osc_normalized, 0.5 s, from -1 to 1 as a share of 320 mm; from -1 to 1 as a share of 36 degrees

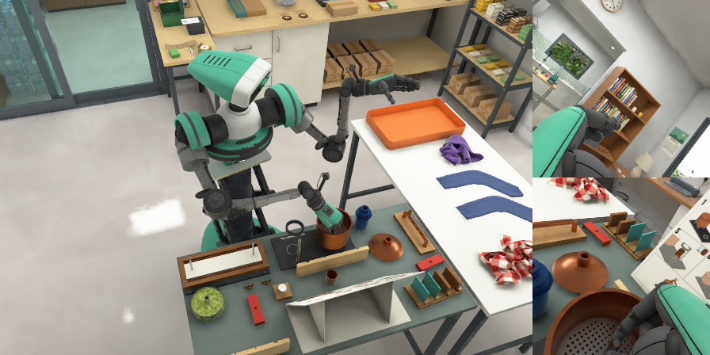R 495 183 141, -12 27 -95, 93 37 -1, 3, tips 16 33 125, 16 56 126, 6 45 63, -10 43 56, -22 42 51. L 406 488 604, 100 6 2, 7 -94 -33, 96, tips 15 12 123, 21 -106 124, 4 -106 125, -13 -107 122, -28 -104 102. Base. Camera 1293 -584 1466, -61 35 -71, 49 87 1

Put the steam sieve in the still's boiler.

[0.013, -0.061, 0.086, 0.000, 0.000, 0.000, 0.63, -0.001, -0.036, 0.001, -0.004, 0.042, 0.000, 0.000, 0.000, 0.006, 0.000, -0.001, 0.006, -0.001, -0.003, 0.003, 0.000, 0.000, 0.000, 0.000, 0.000, 0.000, -1.00, 0.000, 0.000, 0.000, 0.000, 0.000, 0.000, 0.000, 0.000, 0.000, 0.000, 0.000, 0.000, 0.000, 0.000, 0.000, 0.000, 0.000, 0.000]
